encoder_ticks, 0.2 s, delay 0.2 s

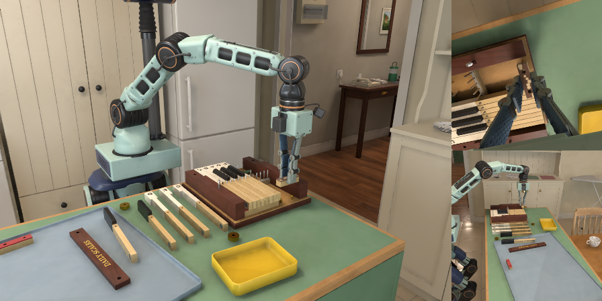R joints -10 48 25 57 -19 79 -58, 614 239 103, 0 0 -100, 100 0 0, 17. Torso joints 302. Base. Camera 1254 -379 472, -79 52 -32, 55 84 0
1932,2589,2335,2693,1837,2947,1384,17,302,0,0,2048

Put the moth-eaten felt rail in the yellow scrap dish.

2009,2581,2321,2658,1827,2922,1306,0,302,0,0,2048
